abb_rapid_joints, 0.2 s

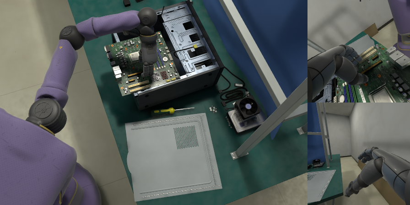R joints 51 43 -28 144 -137 64 -104, 470 -92 259, 21 76 -61, 92 6 39, 83, tips 17 -11 104, 26 92 107, 7 92 107. L joints 107 111 -78 84 124 -100 -62, 290 612 212, -13 -10 -99, -69 72 2, 45, tips 17 -11 106, 26 -71 107, 7 -71 107. Torso joints 210. Camera 563 15 1400, -13 37 -92, 91 42 3
T_ROB_R: MoveAbsJ [50.6,42.7,-27.9,144.0,-137.1,64.2,-104.3], vmax, fine, tool0;
T_ROB_R: g_MoveTo 82.6;
T_ROB_R: Set_thumb [16.7,-10.8,104.2];
T_ROB_R: Set_index [26.3,91.8,106.6];
T_ROB_R: Set_middle [7.2,91.8,106.6];
T_ROB_L: MoveAbsJ [107.5,110.5,-78.1,83.9,123.8,-100.3,-61.5], vmax, fine, tool0;
T_ROB_L: g_MoveTo 45.2;
T_ROB_L: Set_thumb [16.6,-10.7,106.5];
T_ROB_L: Set_index [26.3,-71.5,107.1];
T_ROB_L: Set_middle [7.2,-71.5,107.1];
Set_torso [209.8];

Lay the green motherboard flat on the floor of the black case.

T_ROB_L: MoveAbsJ [108.1,112.0,-78.6,88.0,123.6,-96.7,-60.8], vmax, fine, tool0;
T_ROB_L: g_MoveTo 82.6;
T_ROB_L: Set_thumb [16.6,10.1,104.2];
T_ROB_L: Set_index [26.3,-91.6,106.7];
T_ROB_L: Set_middle [7.2,-91.4,106.6];
